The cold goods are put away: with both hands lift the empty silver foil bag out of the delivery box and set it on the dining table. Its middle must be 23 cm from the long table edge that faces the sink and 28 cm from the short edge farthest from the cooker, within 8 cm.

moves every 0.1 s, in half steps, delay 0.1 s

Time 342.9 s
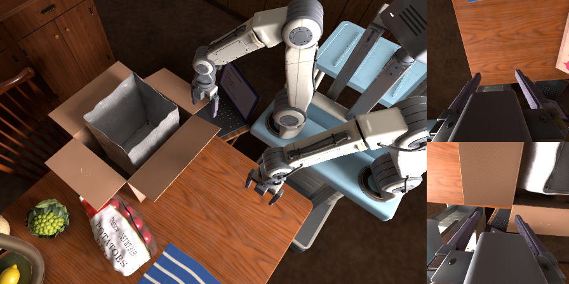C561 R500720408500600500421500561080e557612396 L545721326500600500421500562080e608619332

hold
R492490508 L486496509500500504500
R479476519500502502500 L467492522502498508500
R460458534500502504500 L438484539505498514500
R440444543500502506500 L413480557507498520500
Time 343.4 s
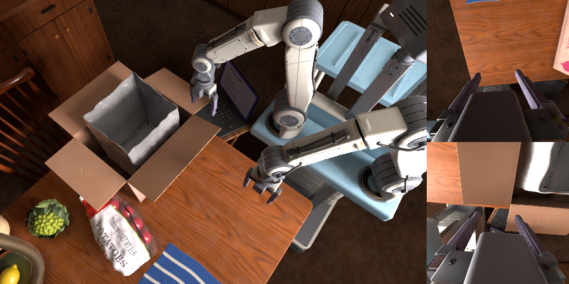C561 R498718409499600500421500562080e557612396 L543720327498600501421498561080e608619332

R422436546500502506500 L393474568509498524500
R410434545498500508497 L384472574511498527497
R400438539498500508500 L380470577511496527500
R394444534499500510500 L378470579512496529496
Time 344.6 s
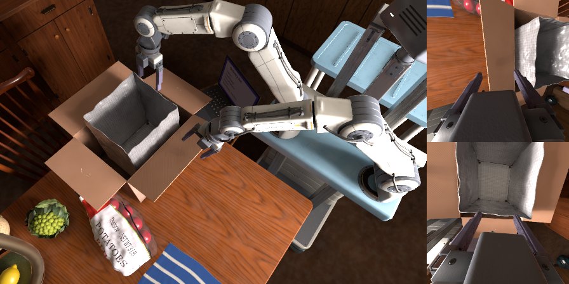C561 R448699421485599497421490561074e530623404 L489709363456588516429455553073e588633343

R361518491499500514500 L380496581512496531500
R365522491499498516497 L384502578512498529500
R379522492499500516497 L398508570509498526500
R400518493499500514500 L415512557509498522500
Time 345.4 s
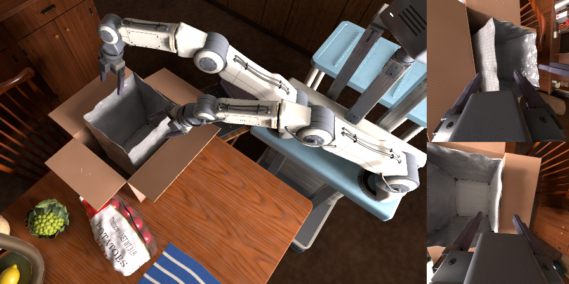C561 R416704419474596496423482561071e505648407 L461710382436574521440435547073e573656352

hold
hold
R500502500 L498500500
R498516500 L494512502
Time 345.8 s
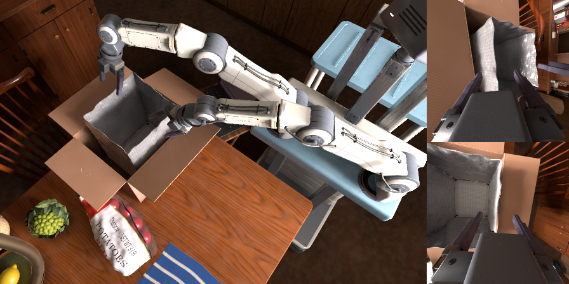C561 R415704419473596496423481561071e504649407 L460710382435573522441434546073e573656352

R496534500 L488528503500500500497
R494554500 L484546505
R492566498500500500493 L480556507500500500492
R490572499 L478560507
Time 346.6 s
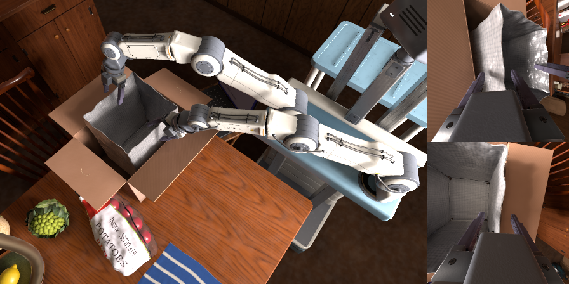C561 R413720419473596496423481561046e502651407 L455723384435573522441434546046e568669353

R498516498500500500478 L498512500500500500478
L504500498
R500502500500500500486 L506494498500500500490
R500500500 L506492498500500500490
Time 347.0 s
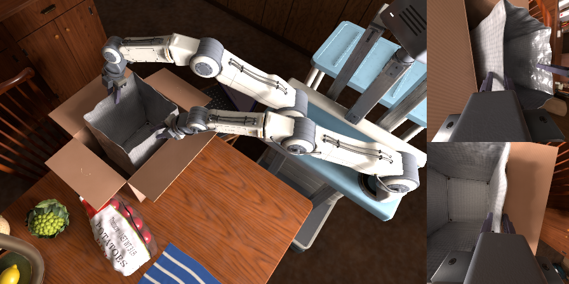C561 R413723418473596496423481561008e501653407 L455726384435573522441434546012e567673353

L506492498500500500495
hold
hold
hold
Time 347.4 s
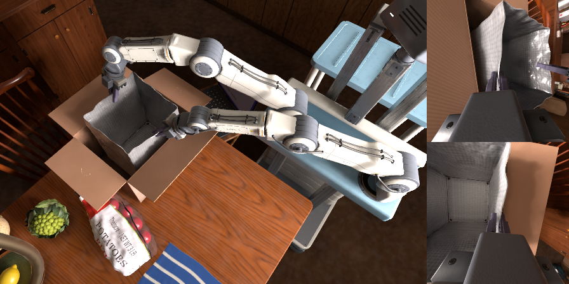C561 R413723419473596496423481561006e501653407 L456725384435573522441434546005e568670353

hold
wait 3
R500498500500500500497 L502500500500500500497
hold
hold
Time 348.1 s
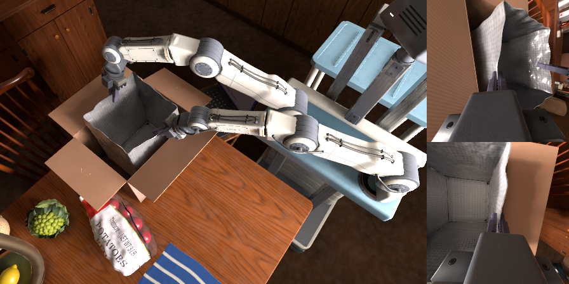C561 R413723419473596496423481561001e501653407 L456725384436573522441434546000e568669353

L500498500
R500498500 L500496500
R502484500502500504500 L500484500502500504500
R502466502506500508500 L500466500504500506500
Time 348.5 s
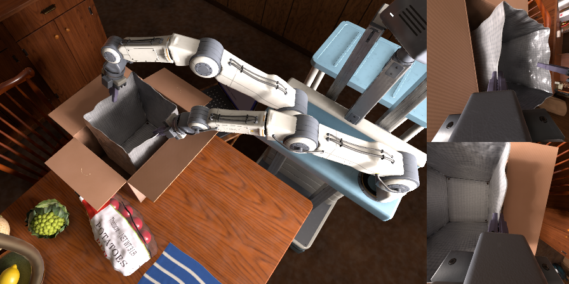C561 R413723419473596496423481561001e501653407 L456724384436573522441434546000e568669353

R502438502511500513500 L502438502507500510500
R502412502515500519500 L502412502511500513500
R502388502517500523500 L502388504513500517500
R504368502519500525500 L504368504515500519500
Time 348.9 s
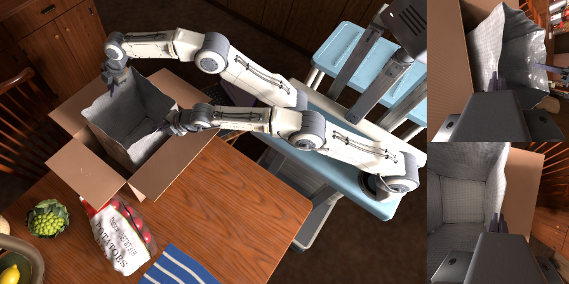C561 R413714419466594501425472560001e505647405 L456715384432569525444429544000e570663352

R504354504519500525500 L504354504515500519500
R504348504519500525500 L504348504515500519500
R504346504517500523500 L504344504515500517500
R504346504517500521500 L504346504513500515500
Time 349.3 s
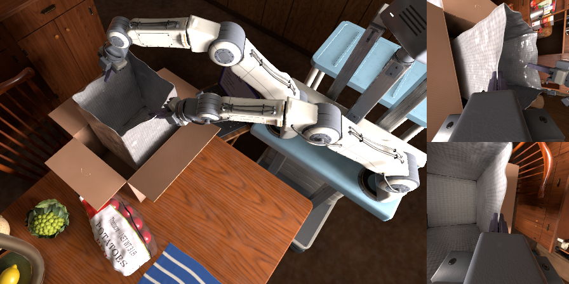C561 R413689419452587512430454555001e516633401 L457690384425558530453420537000e576649350

R504344504515500517500 L504344502511500513500
R506346500513500515500 L506346500509500512500
R516354491511500513500 L514354491
R525368483509500512500 L525368483
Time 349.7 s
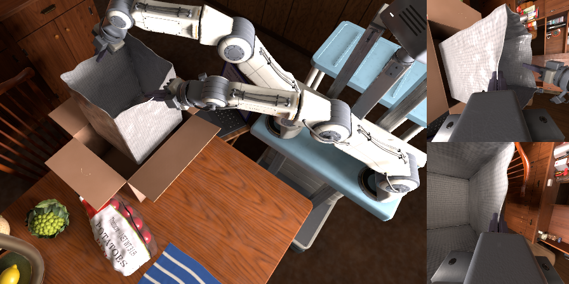C561 R414665420445581518435444551001e521629399 L457666385421552533458415533000e579646349

R533390474 L535390474
R537414472 L538414470498500500500
R529446478502500502500 L529446476498500498500
L517472487
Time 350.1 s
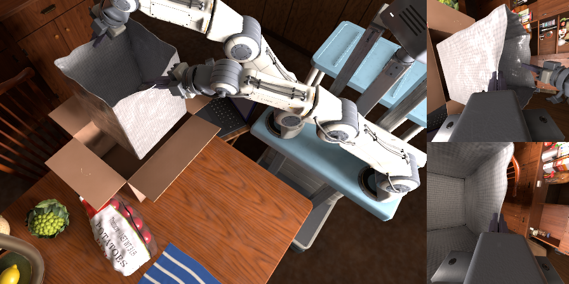C561 R419650416442579520437441550001e524626397 L463651380421551533459415533000e582641347

hold
hold
R502498500
hold
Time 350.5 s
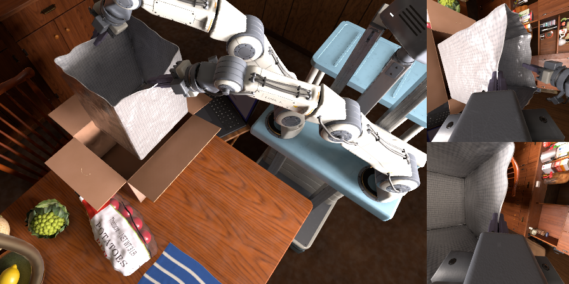C561 R420648415442579520437441550001e525625396 L464650380421552533458416533000e582641347

hold
hold
R517486487 L517486487500500498500
R536474470 L537472472498500496500
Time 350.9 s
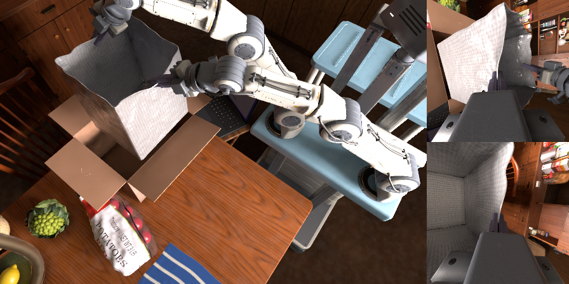C561 R421648415442579520437441550001e526625396 L464650380421552533458416533000e582641347

R565462448498500500500 L565462448494500492500
R588462431498500498500 L586462431491500488500
R604470418496502496500 L604472416487502485500
R615480412496502492500 L615482410485502481500
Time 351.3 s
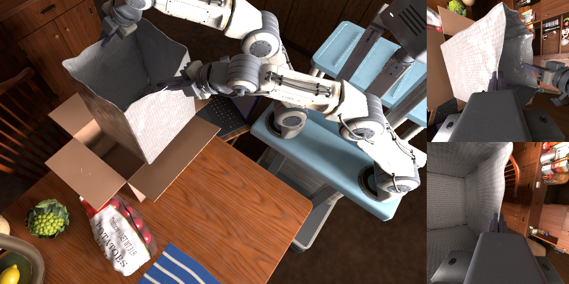C561 R430643407442579520437441550001e533620394 L473644372423556531455418536000e589633343

R619492409493502490500 L619492405483502479500
R621498407491502488500 L621498403483502477500
R623502407489502487500 L621500403483502475500
R623502405487502485500 L621502401481502475500
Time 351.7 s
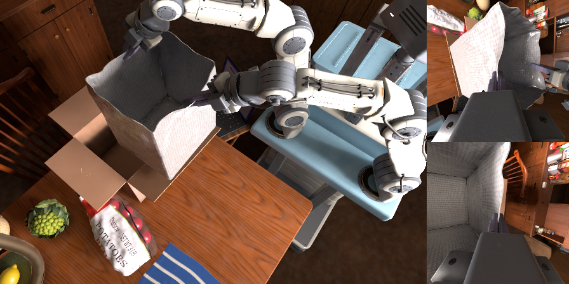C561 R448641393446582518435446553001e550614390 L491643357430566527447427543000e605621338

R623504405487502485500 L621504401481502475500
R623504405487502485500 L619504401481502475500
R623504403487502485500 L619504401481502475500
R623504405487502483500 L619504401481502475500
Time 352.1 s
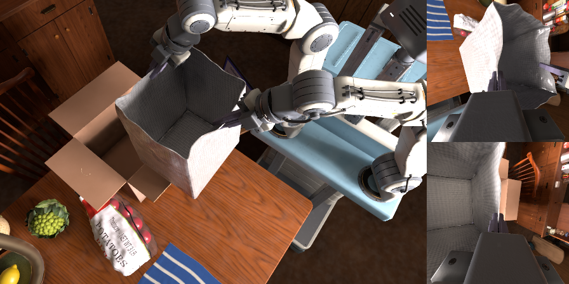C561 R467642378453587513432454557001e562611390 L510643342440577520439439551000e617615334

R621504403485502483500 L619504401481502475500
R621508403485502483500 L619508401481502477500
R619518405487502485500 L617520402483502477500
R617534408487502485500 L615534404483502479500
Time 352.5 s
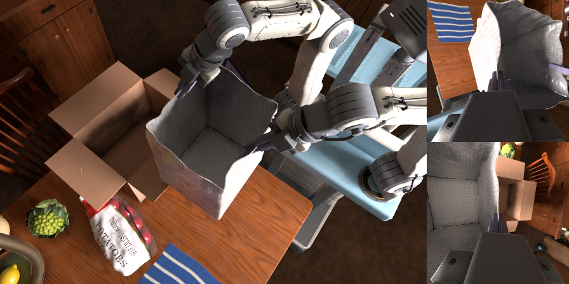C561 R486643363460591507429464561000e571610391 L528644326450586512433453557000e627612332

R609554412489500487500 L607556410485502481500
R600576419489500487500 L600576419485500483500
R586598429489500489500 L586598431485500483500
R573616442489500489500 L573616442487500483500
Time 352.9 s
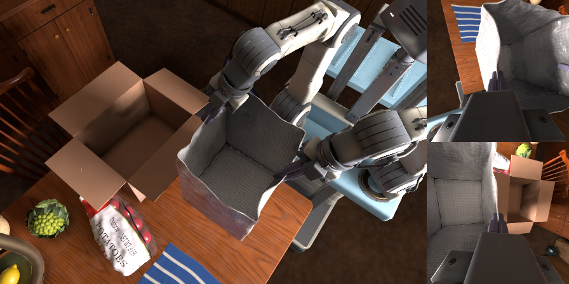C561 R503652349467594502427473563001e576610395 L544653312458591505429464561000e637611333

R558630455489500489500 L556630455487500485500
R542638466489500489500 L542638466489500487500
R531644476491500490500 L531644476489500487500
R521648485491500490500 L521648483491500488500
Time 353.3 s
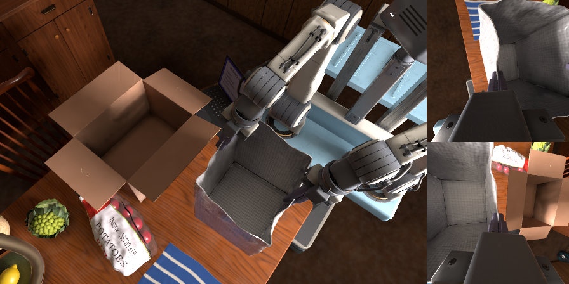C561 R512675341473596497426481564001e577611398 L554676304466594498427475563000e642610334

R514650491492500492500 L514650491491500488500
R508650496492500492500 L508650496491500490500
R504648498492500492500 L504648500491500490500
R502646500494500492500 L502646500492500492500
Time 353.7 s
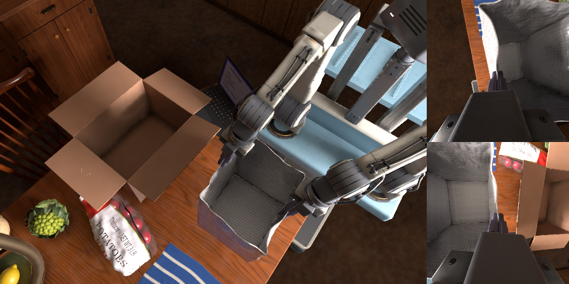C561 R514695340476597494425486565001e576611396 L555697303471596494426481564000e638611333

R502632500494500494500 L502634502494500492500
R502616502496500494500 L502618500496500494500
R500592502496500496500 L502594502
R500574502 L502574502498500496500
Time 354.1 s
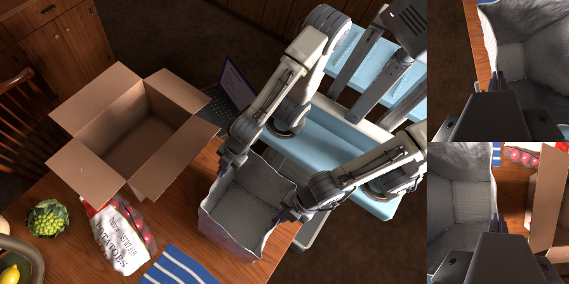C561 R514716340480598491425491565001e569611389 L555717303475596491425487565000e628612329

R500556500496500498500 L500554500
R500542500 L500540500
R500526500 L500526500
hold
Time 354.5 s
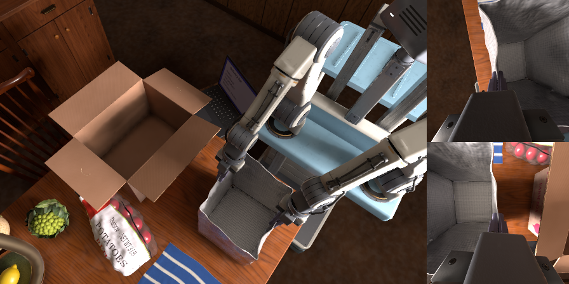C561 R514725340481598489425493566001e563611383 L555727303476597490425488565000e621615327

hold
hold
hold
hold
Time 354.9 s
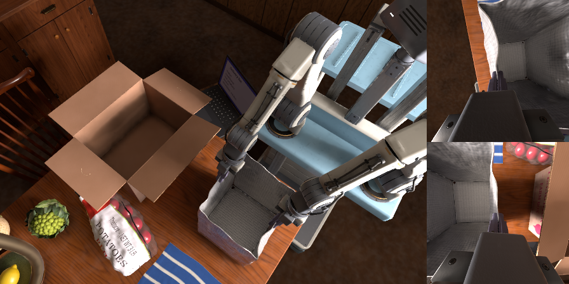C561 R514726340481598489425493566001e563611383 L555727303476597490425488565000e620615327

hold
R500500500500500500538 L500500500500500500540
hold
hold
hold
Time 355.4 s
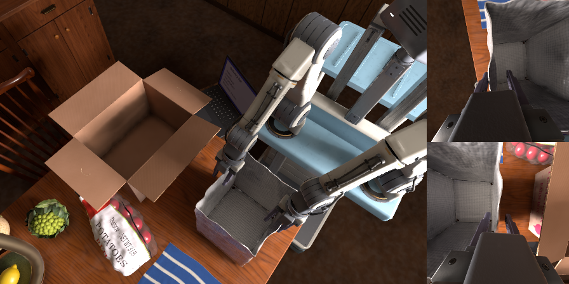C561 R514726340481598489425493566039e563612383 L555727303476597490425488565040e620615327

R502490500500500500508 L502490500500500500508
R504470502 L504470502
R504444502500500500515 L506444502498500500514
R506418504 L508418504
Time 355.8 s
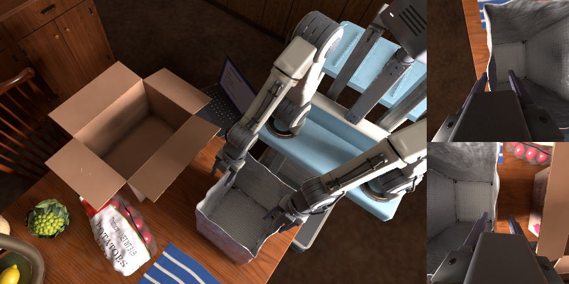C561 R514724340481598489425493566060e563611384 L556725303476597490425488565061e621614327

R506398504500500500517 L508398504500500500516
R508384506 L510384505
R508380504 L510380505
R508382504 L508382504
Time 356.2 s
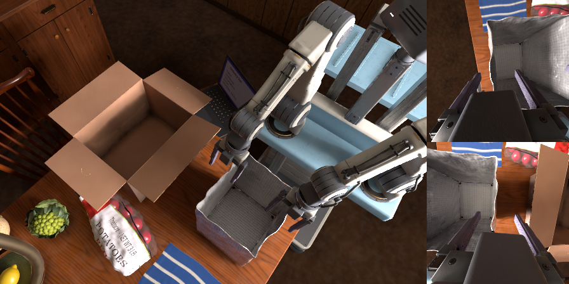C561 R515708341481598489425493566079e571610392 L557710304476597490425488565078e631612330

R506394504 L506392504
R504410502 L504410502
R502434502 L504434502
L502462500
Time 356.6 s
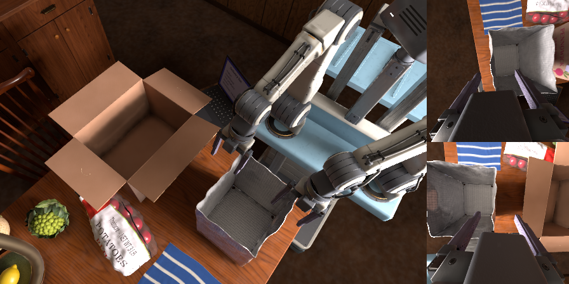C561 R516692341481598489425493566079e578611398 L558693304476597490425488565078e639611333

R500482500
L500494500
hold
hold
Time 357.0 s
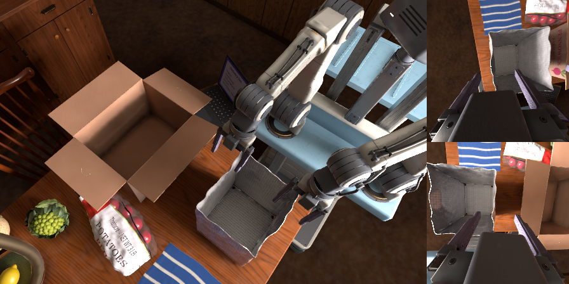C561 R516689341481598489425493566079e579611399 L558690304476597490425488565078e640611334

hold
hold
hold
hold
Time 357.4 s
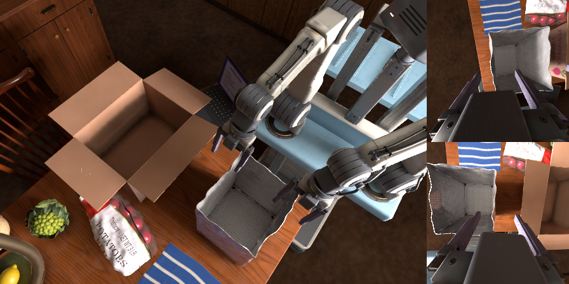C561 R516689341481598489425493566079e579611399 L558690304476597490425488565078e640611334

hold
hold
hold
hold
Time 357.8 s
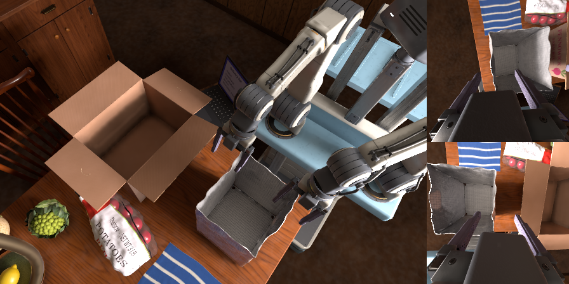C561 R516689341481598489425493566079e579611399 L558690304476597490425488565078e640611334

done
